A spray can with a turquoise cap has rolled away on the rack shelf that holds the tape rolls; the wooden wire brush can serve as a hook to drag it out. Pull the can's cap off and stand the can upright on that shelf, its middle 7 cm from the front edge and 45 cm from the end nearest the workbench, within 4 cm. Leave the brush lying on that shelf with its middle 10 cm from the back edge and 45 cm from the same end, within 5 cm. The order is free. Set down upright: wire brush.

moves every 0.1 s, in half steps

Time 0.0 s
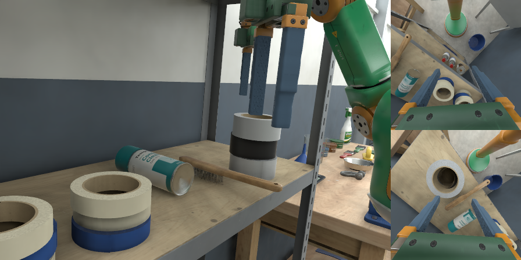C511 R531514430500600500509500400080e555466386 L522513344500600500508500400080e557473311

R504500498 L504500498
R503502495498494499500
R502506489495484497500
R501512484494474494500
R502516482493468493500
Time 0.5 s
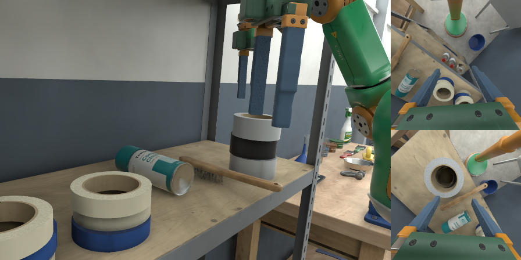C511 R531515428503600497522496403080e555466386 L522513344501600500508500400080e557474311

R502516479491464492500
R502514479488464492500
R503514481490464493500
R503516481491464492500
R503516481491464492500
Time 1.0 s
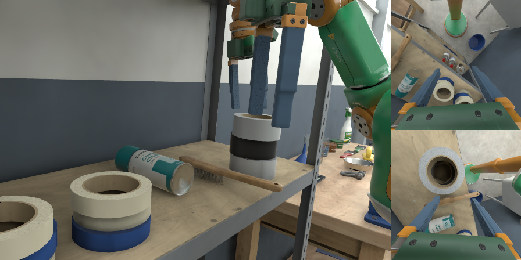C511 R531520423513599491552485416080e553467387 L522513344501600500508500400080e557474311

R502516482491464492500e494504508
R502514482490464493500
R502514482490464493500
R502516482491464492500
R502516482491464492500
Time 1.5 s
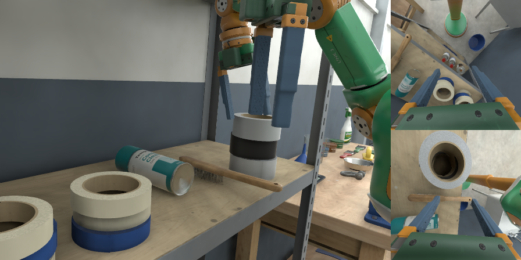C511 R531524420523597488573475436080e551469388 L522513344501600500508500400080e557474311

R502514482491464492500
R504514483491464492500
R505516482490464493500
R502516482490466493500
R502514482491466492500e491506503
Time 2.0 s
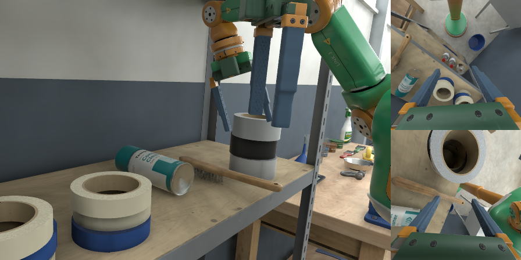C511 R530528415535593490588464468080e548471386 L522513344501600500508500400080e557473311

R501514484491464492500e488508500
R503514485490464493500e485514490
R503516485490464493500e479518484
R502516482491464492500e479520481
R502514482491464492500e482518483
